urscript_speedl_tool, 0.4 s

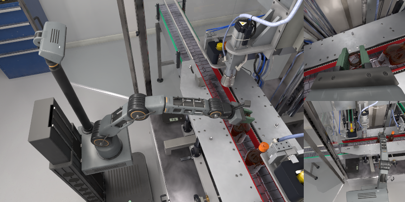R 402 885 585, 91 41 -1, -1 0 -100, 29. Camera 2019, -5 78 62, 100 6 0

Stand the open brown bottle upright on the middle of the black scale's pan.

speedl(in_tool([0.092, 0.001, -0.041, 0.00, 0.00, 0.00]), a=5)
rq_move(255)
